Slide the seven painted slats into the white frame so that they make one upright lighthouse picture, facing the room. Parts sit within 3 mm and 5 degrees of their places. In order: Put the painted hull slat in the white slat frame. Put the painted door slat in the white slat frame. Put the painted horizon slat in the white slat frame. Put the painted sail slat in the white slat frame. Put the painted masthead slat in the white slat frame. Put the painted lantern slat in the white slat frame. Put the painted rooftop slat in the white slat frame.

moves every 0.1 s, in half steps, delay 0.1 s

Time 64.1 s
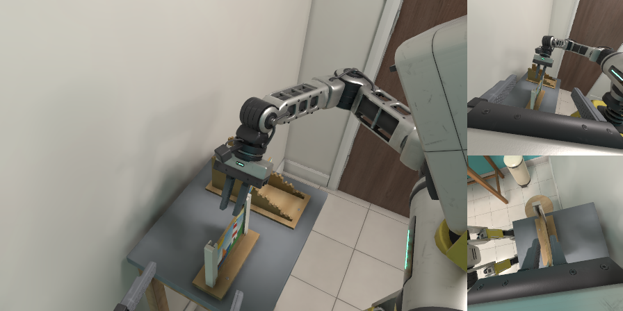C545 R502663371476587457413500549021e572627438 L490617308526523594596508472110e510665238

R538488594492498504500
R540498595492498504500
R539504597492500504500
R538514594492500504500
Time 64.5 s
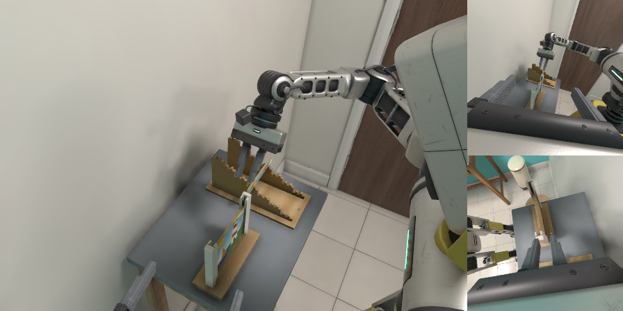C545 R511659395473583451412500548021e591628445 L490617308526523594596508472110e510665238

R536526590492500504500
R529544576495500503500
R523560561497500500500
R518572542
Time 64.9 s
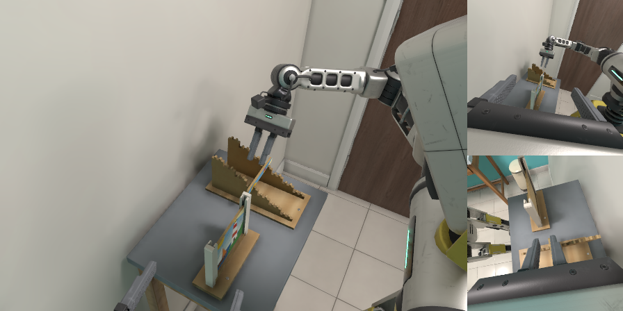C545 R518666413470579447412500548021e606630446 L490617308526523594596508472110e510665238

R512574527500500500500
R504558514
R502538504
R500520500
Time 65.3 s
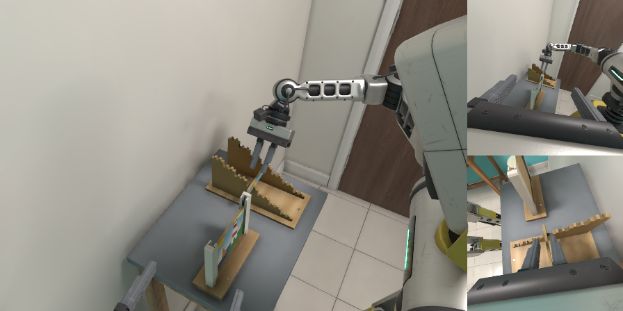C545 R521680418470579446412500548021e609633446 L490617308526523594596508472110e510665238

hold
R500500500
hold
R500500500
R500506500
R500512500
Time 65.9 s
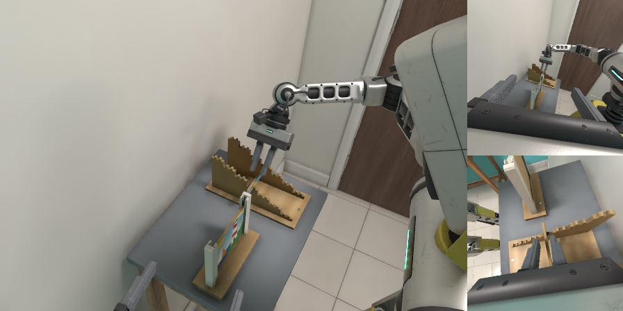C545 R521682418470579447412500548021e609633446 L490617308526523594596508472110e510665238

R500522500
R500528500
R500524500
R500516500499500502500
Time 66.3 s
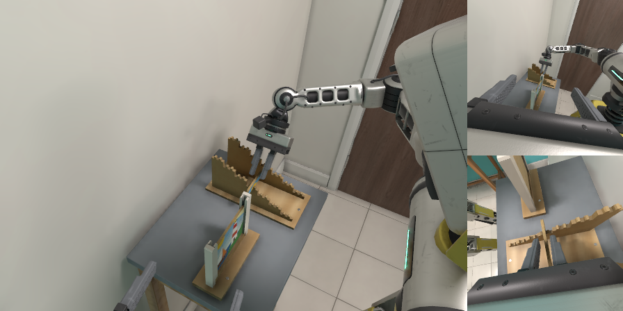C545 R521686418470579447412500548021e609634445 L490617308526523594596508472110e510665238

R500510500
hold
hold
R500498500500502500479
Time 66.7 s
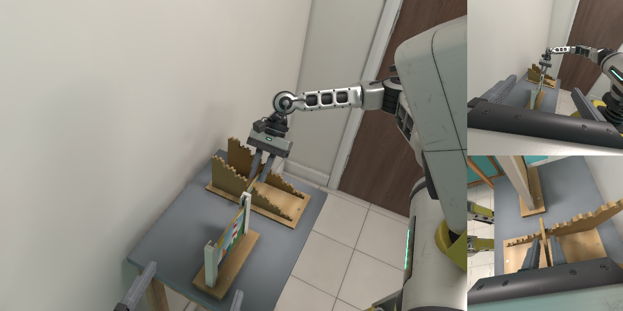C545 R521689418470579446412500548021e609635445 L490617308526523594596508472110e510665238

hold
hold
R500500500
R500498500
R500488500
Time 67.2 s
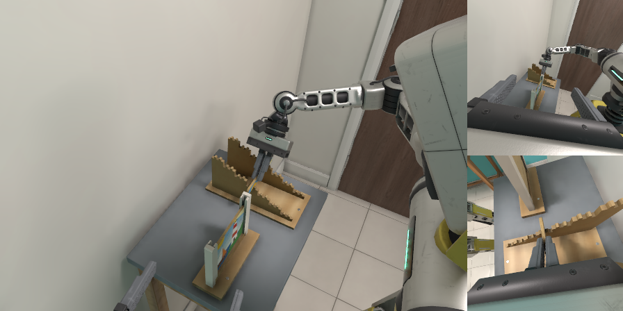C545 R521688418470579446413500549005e609635445 L490617308526523594596508472110e510665238

R498470499
R497444495
R496422489
R492410478
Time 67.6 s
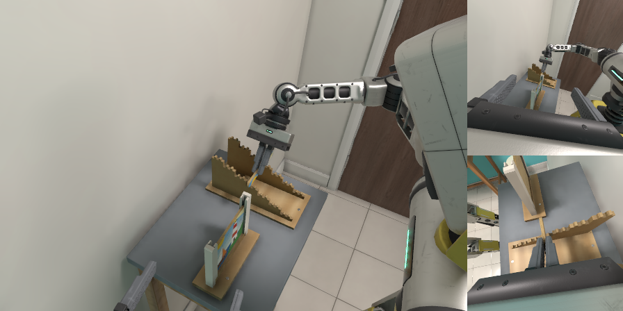C545 R520679417469579446413500549005e609634446 L490617308526523594596508472110e510665238

R487408464
R479420446
R472436429
R464458416e446492498
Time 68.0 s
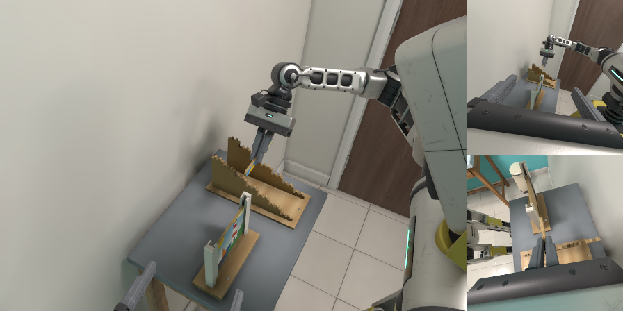C545 R517661408470579446413500549005e605630446 L490617308526523594596508472110e510665238

R462478409e438492495
R460492405
R461498403
R463502405
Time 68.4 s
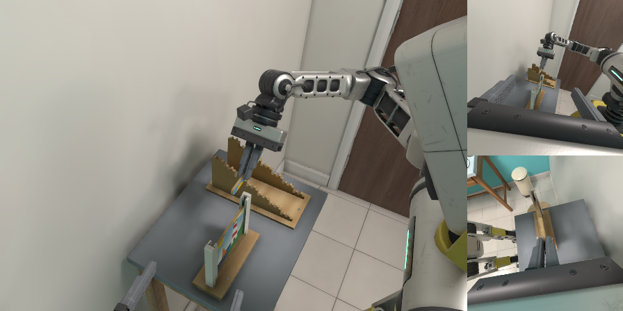C545 R508656388470579446413500549005e592629445 L490617308526523594596508472110e509665238

R463504408
R468506421
R474508439
R482514461500500500500
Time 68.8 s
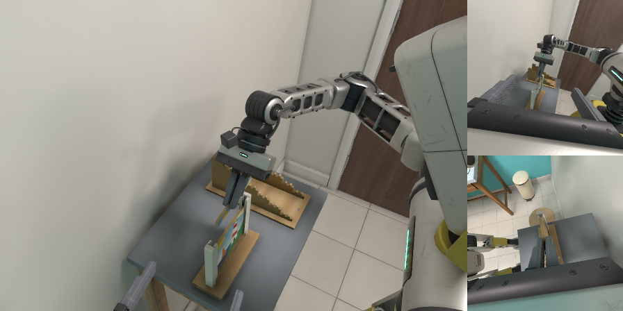C545 R501658369470579446413500549005e576630440 L490617308526523594596508472110e509665238

R490516477
R497512490
hold
R500500500
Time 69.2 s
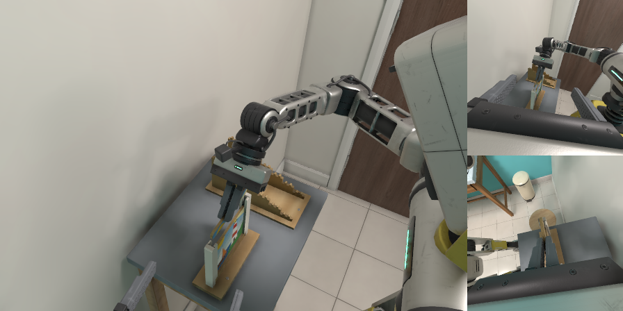C545 R499660364470579446413500549005e571631437 L490617308526523594596508472110e509665238

hold
R500502500
R500506500
R500512500
R500520500
R500526500500498500500
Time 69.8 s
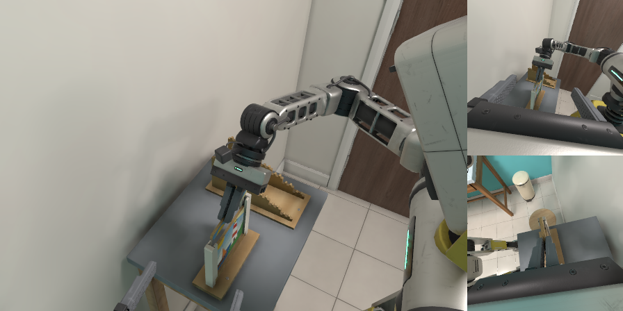C545 R499661364470579446413500549005e572632437 L490617308526523594596508472110e509665238

R500526500
R498524499
R500524500
R500524500
